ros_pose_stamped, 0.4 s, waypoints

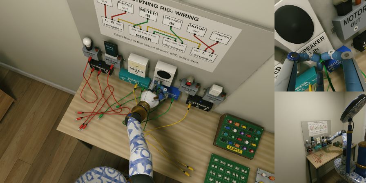R 672 -37 242, 94 -19 -26, -32 -44 -84, 7, tips 0 -9 129, 12 4 131, -12 6 131. Base. Camera 199 -93 1282, 35 13 -93, 38 -92 1
pose: {position: {x: 0.6720, y: -0.0373, z: 0.2419}, orientation: {x: -0.645, y: 0.465, z: -0.553, w: 0.250}}
gripper: {position: 0.0069}
thumb: {thumb_x: 0.0000, thumb_y: -0.0088, thumb_z: 0.1287}
index: {index_x: 0.0115, index_y: 0.0044, index_z: 0.1309}
middle: {middle_x: -0.0119, middle_y: 0.0058, middle_z: 0.1308}
base: {forward: 0.0000, left: 0.0000, turn_left: 0.000}

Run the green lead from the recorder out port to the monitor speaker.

pose: {position: {x: 0.6763, y: -0.0381, z: 0.2405}, orientation: {x: -0.645, y: 0.465, z: -0.553, w: 0.250}}
gripper: {position: 0.0000}
thumb: {thumb_x: 0.0000, thumb_y: -0.0065, thumb_z: 0.1269}
index: {index_x: -0.0005, index_y: 0.0004, index_z: 0.1229}
middle: {middle_x: -0.0014, middle_y: 0.0010, middle_z: 0.1239}
base: {forward: 0.0002, left: 0.0000, turn_left: 0.000}
